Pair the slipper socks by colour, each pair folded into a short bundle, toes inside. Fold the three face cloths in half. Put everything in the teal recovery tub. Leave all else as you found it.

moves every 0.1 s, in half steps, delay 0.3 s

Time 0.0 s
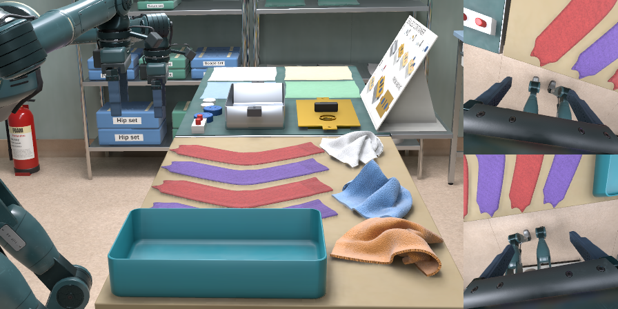C517 R442585612500600501502501400110e411541543 L453609695499600500502500400110e420566762

hold
B500499501
B502496502
B503492505
B505488507
B507484510
B508481512
B509477514
B511474516
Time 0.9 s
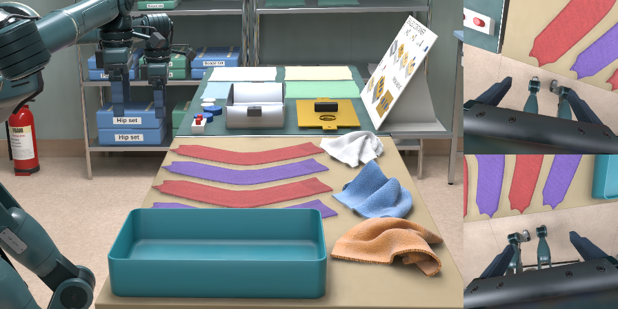C517 R443585611500600501503501400110e414541541 L454609694499600500503500400110e420566760

B513471518
B514469519
B514467520
B515465522
B516463523
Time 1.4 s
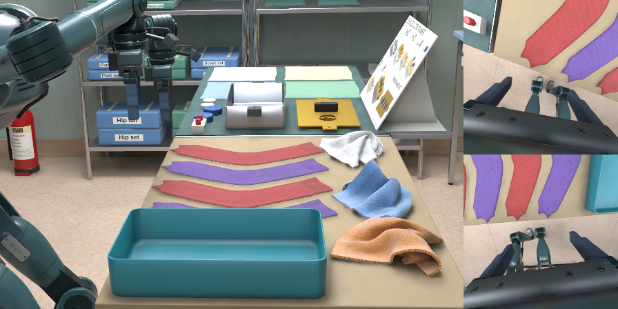C517 R452585603500600501508501400110e426541533 L457609687499600500509500400110e420566751

B516462524
B516461524
B517461524
B517462523
B516463523
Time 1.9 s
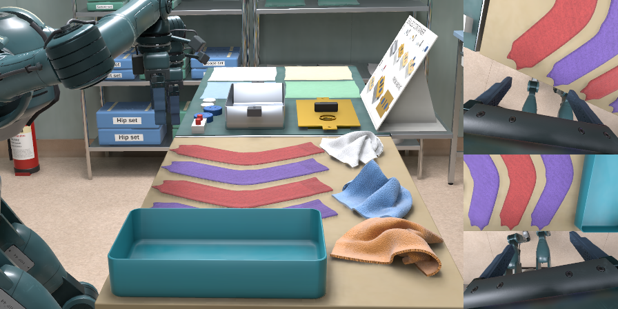C517 R465585593499600501516501401110e445541521 L464609677499600500517500401110e421566738

B516463523
B515464522
B514466521
B513469520
B513471518
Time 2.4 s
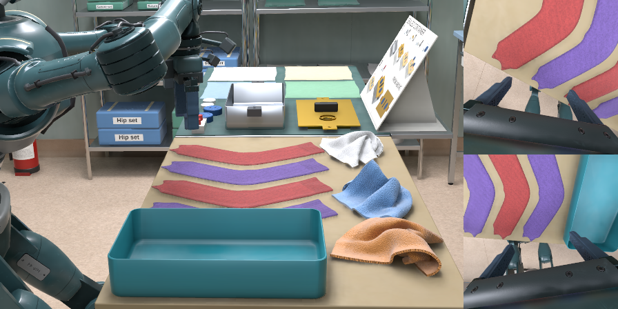C517 R479585583499600501525501403110e466541510 L471609667499600500526500403110e423566724

B512474516
B510477514
B508481512
B506484510
B505487508
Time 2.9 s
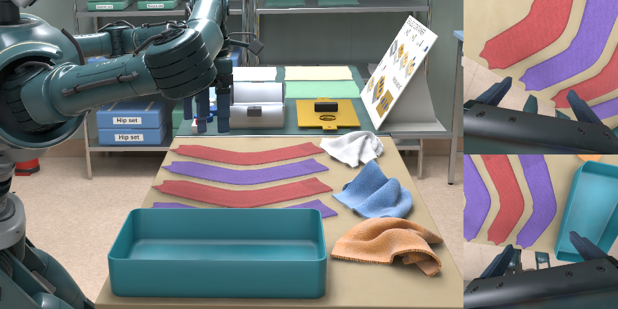C517 R492585577499600501532501405110e484541502 L478609660499600500533500405110e426566713

B504491505
hold
hold
hold
hold
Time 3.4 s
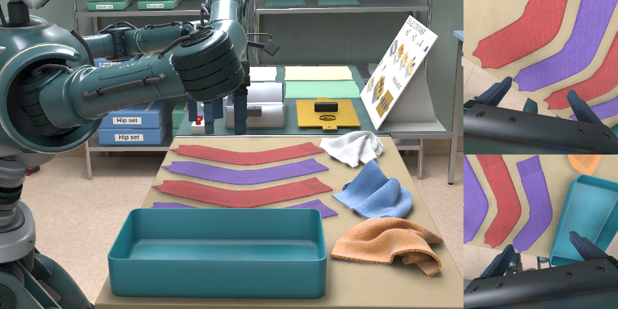C517 R499585574499600501535501406110e493541499 L481609656499600500536500407110e428566708

hold
R506500503500504500500 L499500490500498500500
R513502504500510500495 L493500479500496500494
R521504507500518500500 L490502465500492500500
R526506508500522500489 L487502453500490500489
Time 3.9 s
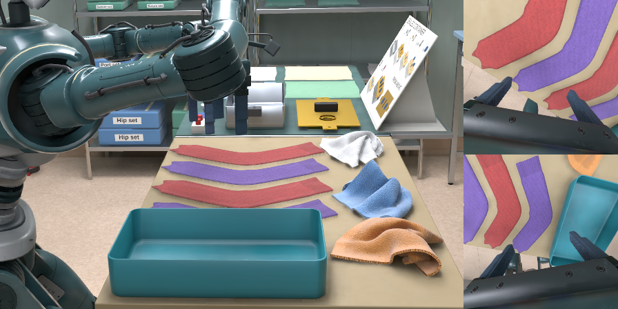C517 R499585574499600501535501406110e493541499 L481609656499600500536500407110e428566708

R534508511500528500500 L484504442500488500500
R538512512500532500495 L481504436500486500486
R538516512500534500500 L483506435500486500500
R535518512500534500495 L483508438500486500494
R535522512500534500500 L483510441499484499500
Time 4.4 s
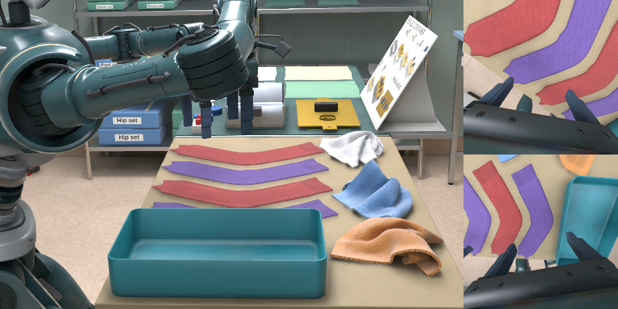C517 R505586576499600501519501402099e494541502 L478610646499600500543500410099e433567704

R535524512501534499494 L484510442499484499495
R534526511500534497500 L485510444499486501500
R534526511499534499495e507502516 L485510446499486501494
R531530511500534500500e507504516 L487512448500486500500
R531530511500534500495e507506516 L487514451500486500495
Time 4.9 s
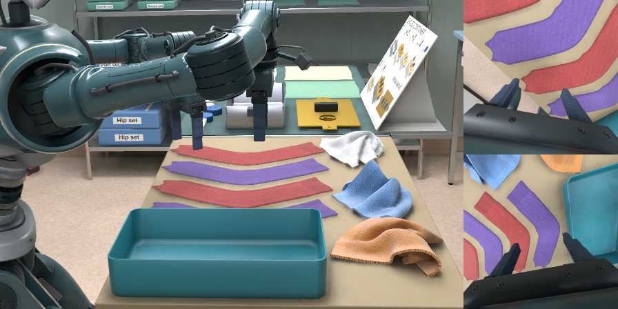C517 R514592579499600501487501401083e497543506 L474612630500600500555500417083e441569696

R530534510500534500500 L488516452500484500500
R528534511501532499495 L490516456499484499494
R527536510501534499500 L488518458499486499500
R528538508500534500494 L488518458500486500495e520504469
R527540510500534500500 L491518460500484500500
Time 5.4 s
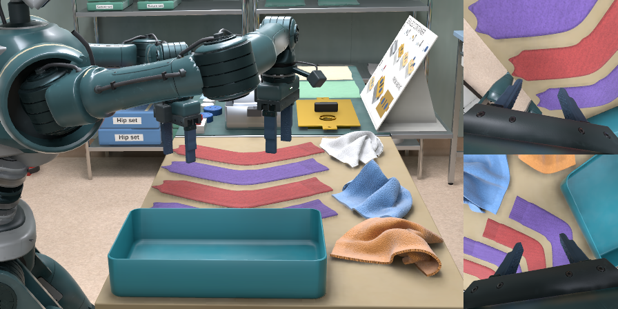C517 R523600582499600500456500410073e499544511 L470615616499600500566501425072e449572687

R526540508500534500495 L493518465500484500494
R523540508500534500500 L493518465500486500500
R523542508499534499495 L493520468499486499496
R523542508500534497500 L494520469499486499500
R523542508501532499500 L494522472500488500500
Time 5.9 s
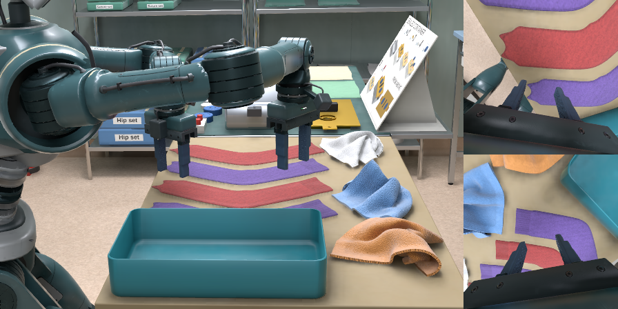C517 R530610584499600500430500428057e501549515 L467620605500600500576500435055e454574678

R521546507500528500500 L496526473500490500500
R520548506500522500500 L496530476
R516548507500516500500 L496528482500496500500
R513544504501510499497 L497526486
R509536503501506499497 L499522487499498501500
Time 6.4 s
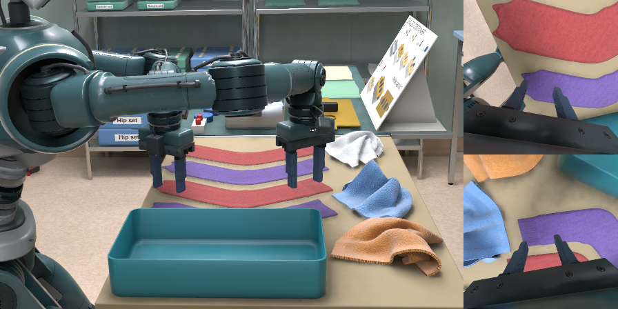C517 R536622586500600500412500452052e503554520 L466626597500600500583500445051e457578671

R506524503500504500500 L499516493
R504512501 L500508497
hold
L500500500
hold
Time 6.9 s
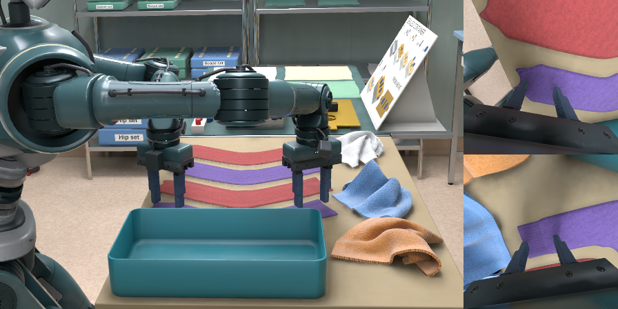C517 R539632588500600500408500461049e504559523 L465632593499600500585501447051e457582668

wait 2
R500500500 L500502500
R500504500 L500504500
R500506500 L500506500
R500508500 L500506500
R500508500 L500506500
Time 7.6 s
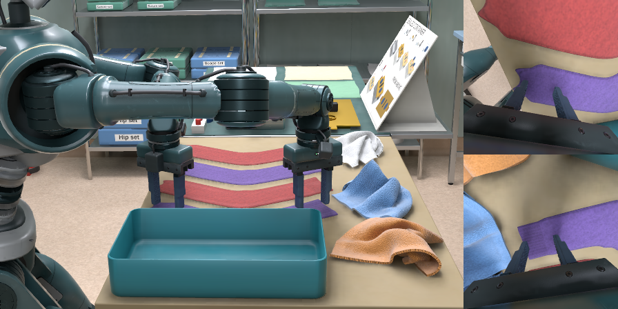C517 R539633588500600500408500461049e504560524 L465633593499600500585500447051e457582668

R500508500 L500506500
R500506500 L500504500
R500506500 L500504500
R500506500 L500506500
R500506500 L500506500
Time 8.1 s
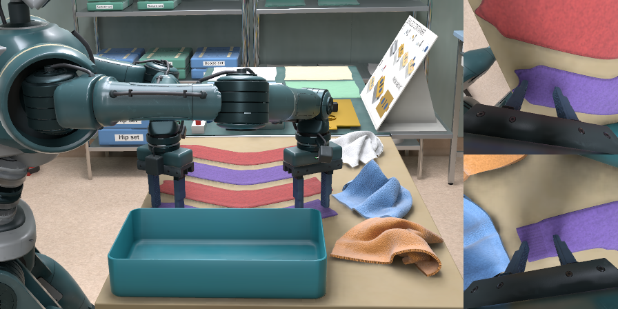C517 R539635588500600500408500461049e504560524 L465635593499600500585500447051e457583668

R500506500 L500506500
R500506500 L500506500
R500508500 L500508500
R500510500
hold
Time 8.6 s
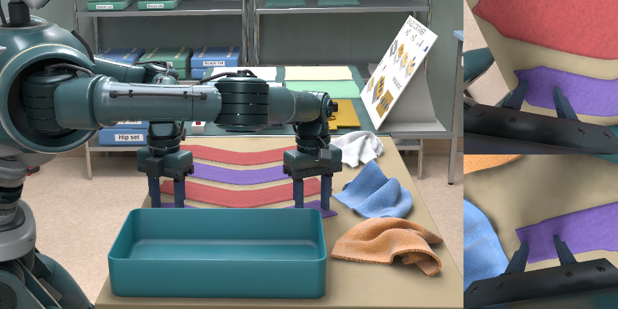C517 R539636588500600500408500461049e504561524 L465636593499600500585500447050e456583668

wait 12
R499508499500500500496 L501506499500500500494
R496508499 L504506499
R494508497499500501495 L504506499500500500494
R494508497 L506506497
R494508497500500500494 L506506497500500500495
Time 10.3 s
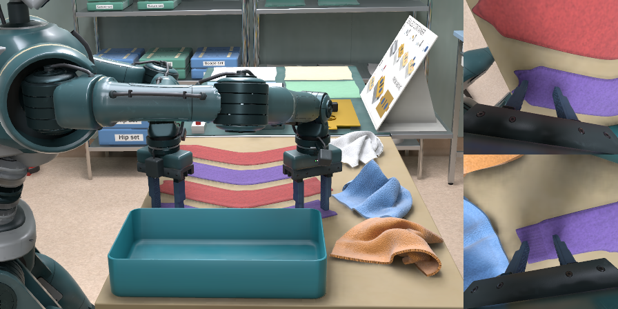C517 R539636588500600500408501461045e504561524 L465636593500600500585500447046e456583667

R493508496 L506506497
R494508494500500503495 L506504497500500500495
R494508494 L506506497
R496508496499500501495 L506506497500500500495
R493508496 L506506497
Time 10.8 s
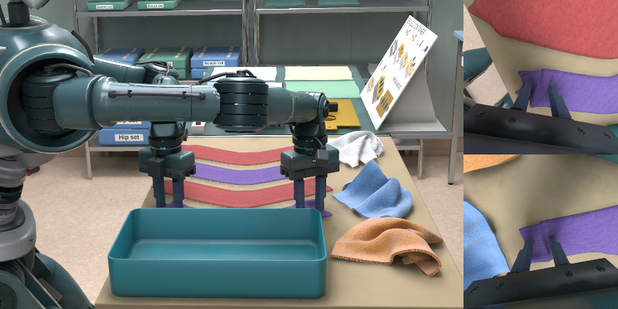C517 R538636587501600500408501461034e504561523 L466636592500600500585500447035e457583667

R493508496500500500495 L506504497500500500495
R493508496 L507506496
R494510494499500501495 L504506496500500500495
R494508494 L504504496
R494508494499502501495 L506506497500500500495
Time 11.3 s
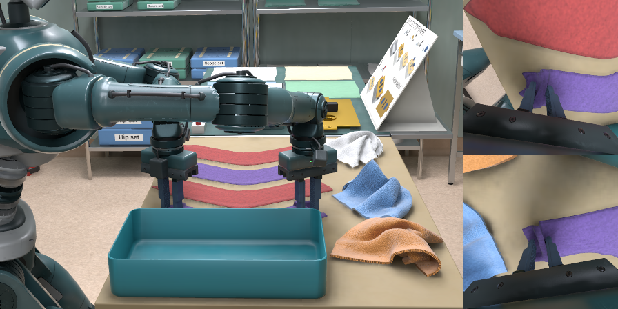C517 R537636587501600501408501461020e504561522 L467636592500600500585500447020e457583666

R494508494 L506506497
R494508494499500501497 L506506497500500500497
R493508496 L506506497
R493508496499500501495 L506506497
L506506497
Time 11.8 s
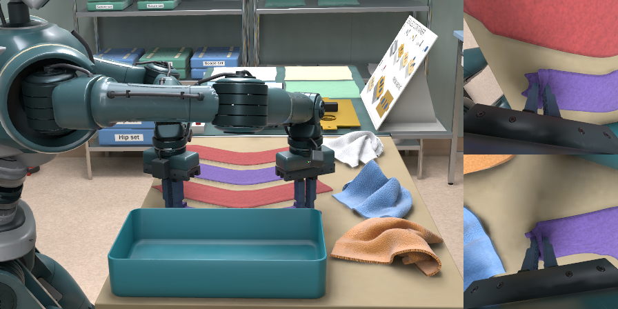C517 R536636586500600500408501462011e504561521 L468636591500600500585500447010e457583665

R496510496 L506504497
hold
R497508497 L501506499
L501506499
hold
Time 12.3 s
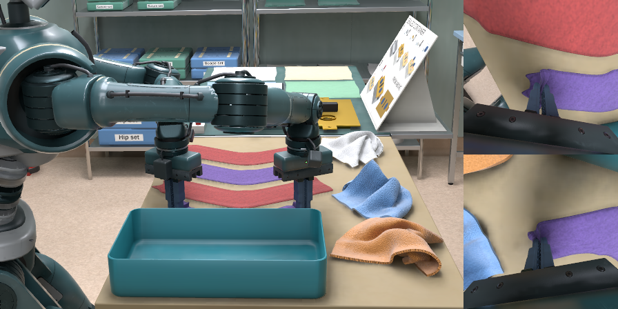C517 R535636586500600500408501461003e504561520 L470636590500600500585500447006e457583664

hold
R497506497 L501502499
R497502497 L501500499
R500494497 L501492499
R500486497500500500500 L500484500
R500480500 L500478500
R499476501 L500476500
R500474500 L500474500
R500472500 L500472500
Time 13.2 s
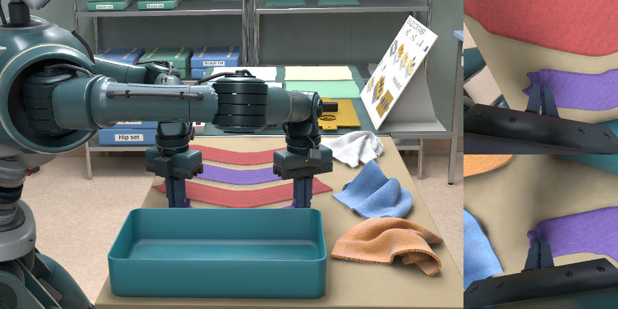C517 R534635585500600500408500461003e503560519 L470634590500600500585500447006e458582664

R500470500 L499470501
R499468501 L499468501
R500464503 L500466503
R501460504 L500462503
R500458506 L500458506
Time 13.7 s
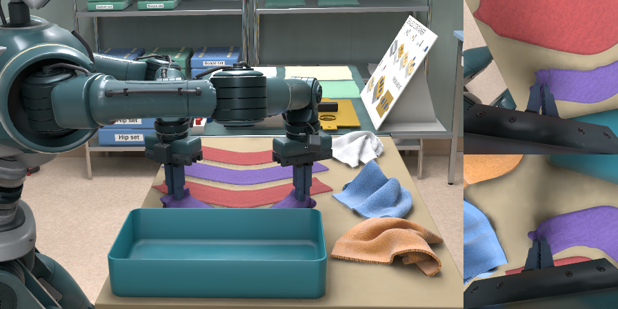C517 R534628585500600500408500461003e503557518 L470627590500600500585500447006e459579664

R500456506 L500458506e506458506
R501454507 L501454507e506442508
R500452508 L500452508e503448508
R500450508 L500450508e500450511
R500450508e497486503 L501450510e500446508
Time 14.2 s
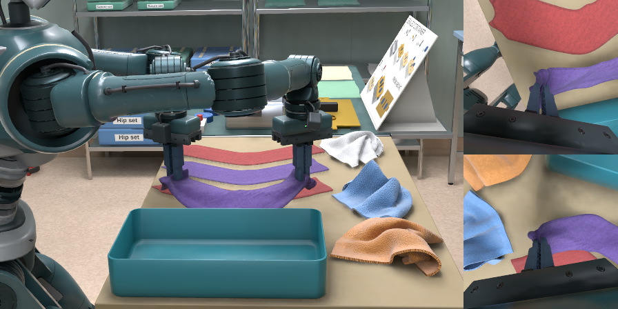C517 R534617586500600500408500461003e503552519 L470616591500600500585500447006e460572665

R500458508e497482509 L501458507e500458506
R500472506e499482510 L500472506
R501484501 L500486503
R500496500
hold
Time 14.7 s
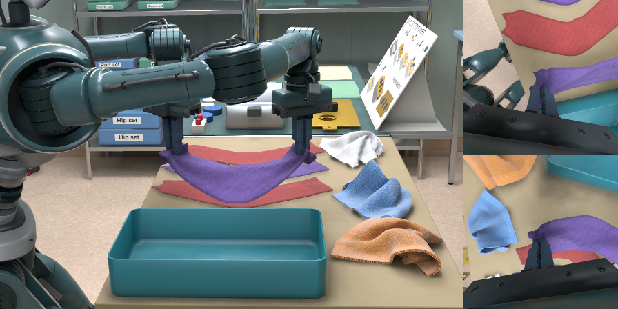C517 R534604589500600500408500461003e502547520 L470603593500600500585500447006e460559667

L500500500
hold
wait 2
B502504500
B505511500
B509518500
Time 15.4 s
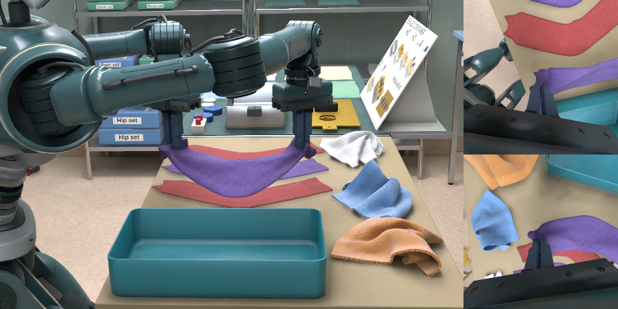C517 R535602589500600500408500461003e502546521 L470601594500600500585500447006e460558667

B513524500
B516529500
B517532500
B517533500
B517533500
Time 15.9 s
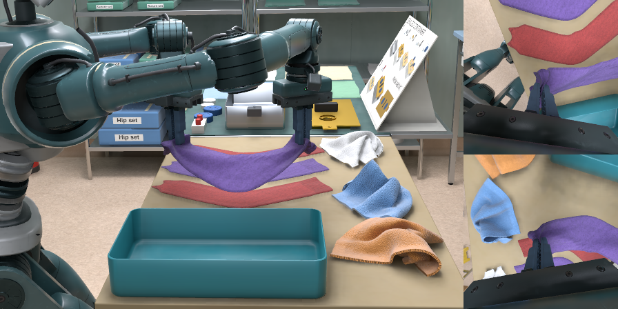C517 R536602598500600500408500461003e503546528 L471601603500600500585500447006e461558675

B516530500
B514526500
B511521500
B508514500
B504507500
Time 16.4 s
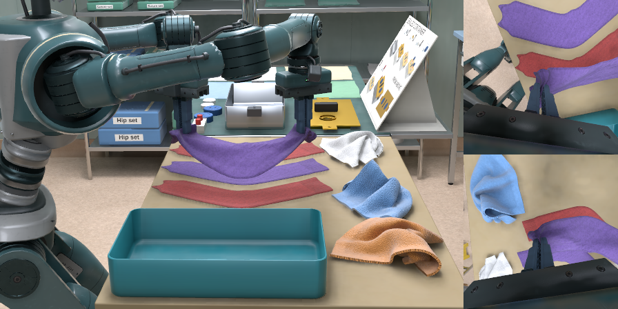C517 R538602618500600500408500461003e505546548 L474601622500600499585500447006e463558694

hold
hold
hold
hold
hold
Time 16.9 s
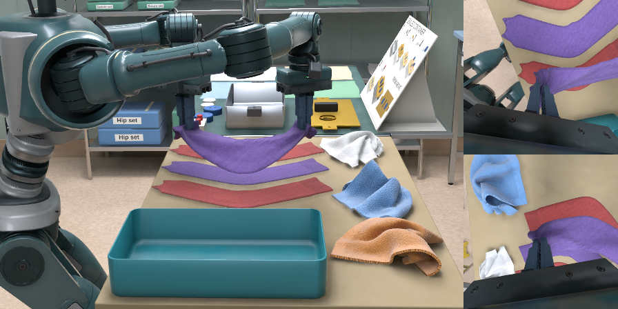C517 R539602623500600500408500461003e506546555 L474601628500600500585500447006e464558702

hold
R497500506 L497500506
R497500511 L496500513
R496500521 L494502520
R495502525 L495502525
R495504531 L495504531
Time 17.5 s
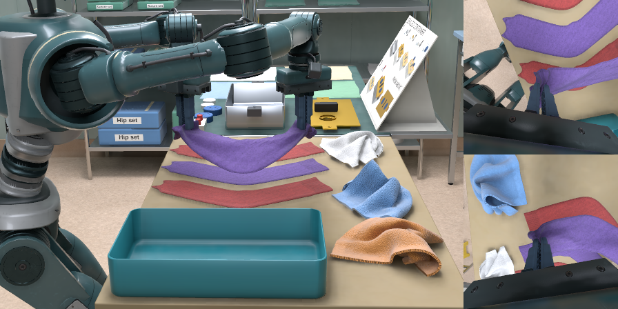C517 R539602624500600500408500461003e506546555 L474601628500600500585500447006e464558702

R495506534 L493506533
R495510534 L493510533
R496512533 L495512531
R496512530 L496514530
R499512527 L499514527
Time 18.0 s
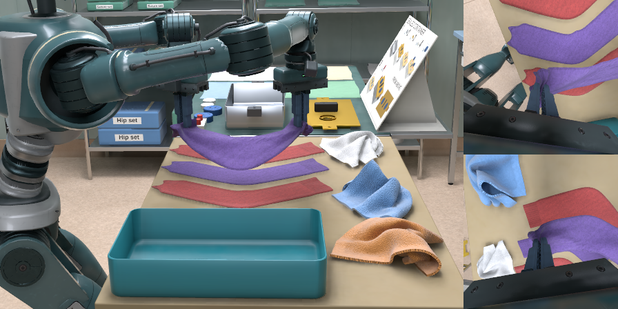C517 R537603631500600500408500461003e507546562 L473602635500600499585500447006e461559709

R500518523 L500518523
R502524521 L502524521
R503530520 L500530520
R503532520 L502532518
R503530520 L503530520
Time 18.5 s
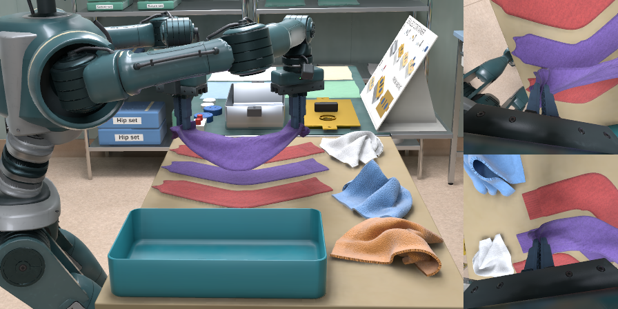C517 R536607638500600500408500461003e508548569 L472606643500600499585500447006e457562716

R502528521 L503528523
R502528524 L503528523
R502528524 L503526523
R503528523 L503526523
R503528520 L502528521
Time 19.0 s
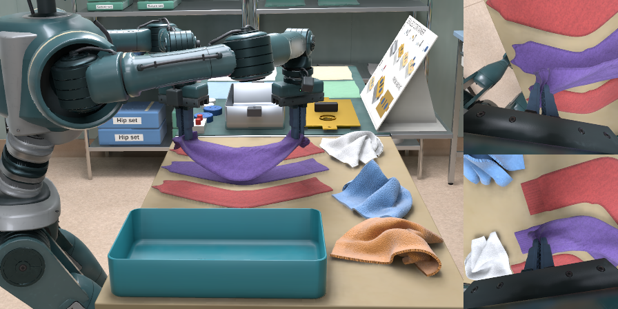C517 R537614644500600500408500461003e508552575 L472614648500600500585500447006e454566721

R502530518 L502530518
R503530517 L503532517
R502534516 L504534516
R503536514 L502534516
R503534511 L500532511
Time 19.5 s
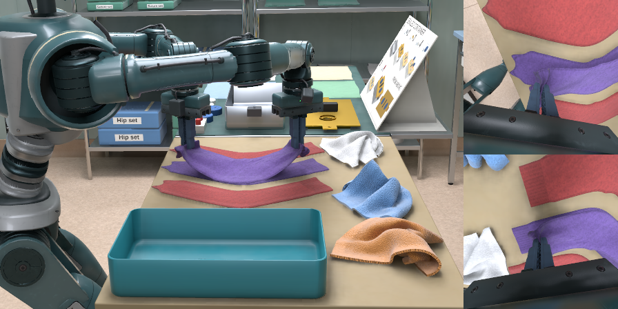C517 R538622650500600500408500461003e508556581 L473622654500600499585500447006e450571726

R501530507 L501528507
R501524504 L501524504
R500518503 L501520501
R500514500 L500514500
R500510500 L499510499
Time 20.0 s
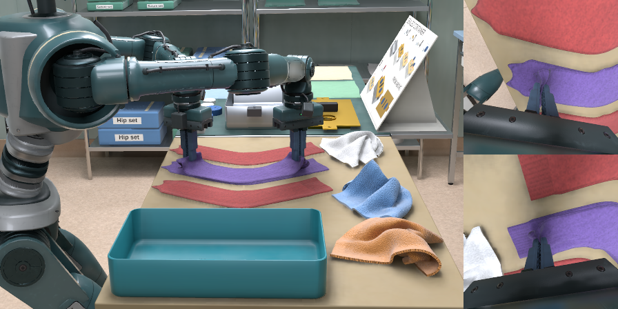C517 R538631653500600500408500461003e507561586 L473630657500600499585500447006e447575728

hold
R500502500 L500502500
hold
hold
hold
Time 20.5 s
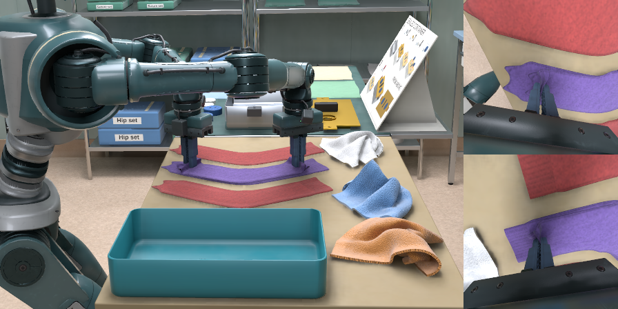C517 R538634653500600500408500461003e507563586 L473634657500600500585500447006e446577728

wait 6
R504502501500500500510 L499502501
R507502501500500500514 L494502503500500500512
R507500504 L492500506
R507500504500500500509 L492500506500500500516
R507500504 L493500504e497492506
R507500504500500500509 L493500504500500500508
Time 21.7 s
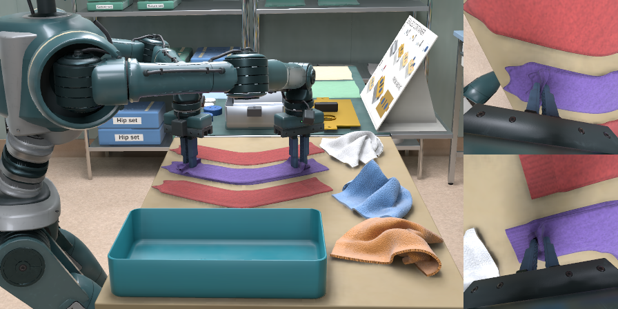C517 R539635653500600500408500461017e507564587 L473634658500600500585500447010e446577728

R509500503 L492500506
R509500503500500500509 L492500506500500500509
R509500503 L493500504
R509500503500500500509 L493500504500500500509
R509500503 L493500504
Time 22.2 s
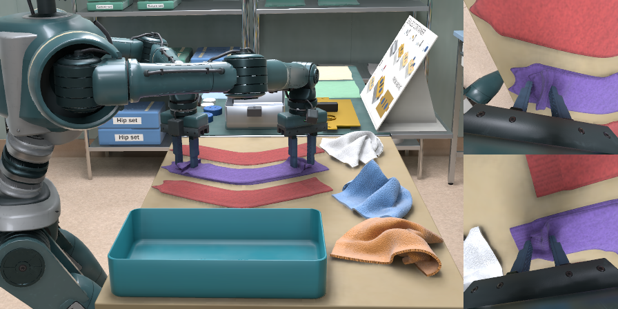C517 R541635654500600500408500461035e507564589 L471634659500600500585500447034e445576730

R507500504 L493500504
hold
hold
hold
hold
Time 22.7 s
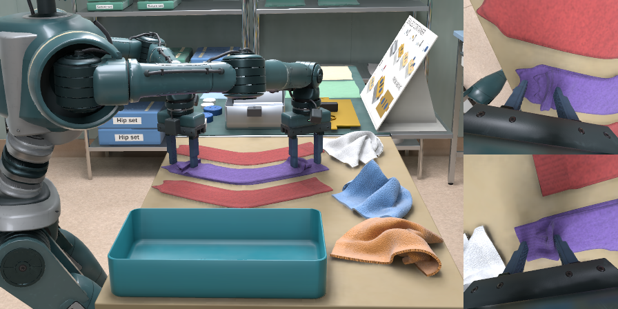C517 R543635655500600500408500461053e506565592 L469634660500600500585500447052e443576731

L500502500
L500504500
L500506500
L500506500
L500506500
L500506500
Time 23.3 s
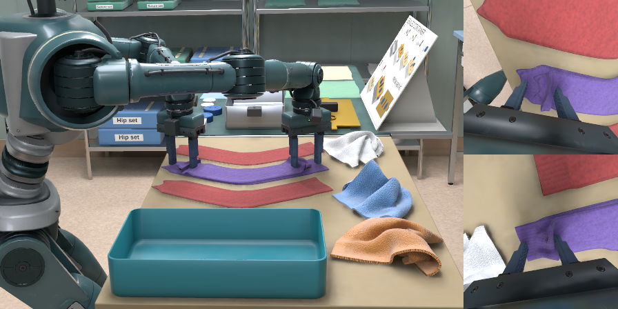C517 R543635655500600500408500461053e506565592 L469635660500600500585500447052e443576731

L499506501
hold
L500506500501500501495
L501506499
L503506497501500501495
